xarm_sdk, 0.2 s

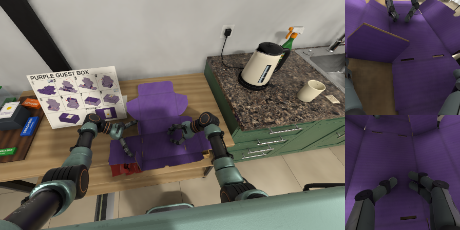R 494 -50 822, 13 70 -70, 98 3 21, 22, tips 0 -19 145, 12 20 147, -12 20 147. L 513 135 813, -13 -80 -58, -99 15 0, 126, tips 0 101 126, 12 -102 129, -12 -102 129. Base. Head -7 54. Camera 123 -9 1532, 58 -7 -81, -12 -99 0
right.set_servo_cartesian([493.7, -49.6, 822.0, 163.3, -43.2, 103.3])
right.set_gripper_position(150)
right.move_thumb(0.0, -19.4, 144.7)
right.move_index(11.5, 19.8, 146.7)
right.move_middle(-11.5, 20.3, 146.6)
left.set_servo_cartesian([513.0, 134.9, 812.8, 179.5, -54.4, -98.3])
left.set_gripper_position(850)
left.move_thumb(0.0, 101.2, 125.9)
left.move_index(11.5, -101.7, 129.1)
left.move_middle(-11.5, -102.3, 129.1)
base.move(0.0, 0.0, 0.0)
head.move(-7.0, 54.0)

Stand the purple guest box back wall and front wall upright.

right.set_servo_cartesian([488.8, -49.4, 806.7, 163.5, -42.4, 103.2])
right.set_gripper_position(273)
right.move_thumb(0.0, -37.7, 149.1)
right.move_index(11.5, 20.3, 146.5)
right.move_middle(-11.5, 19.9, 146.4)
left.set_servo_cartesian([503.7, 121.1, 814.1, 181.3, -55.5, -100.3])
left.move_thumb(0.0, 101.7, 125.3)
left.move_index(11.5, -102.0, 128.7)
left.move_middle(-11.5, -102.6, 128.8)
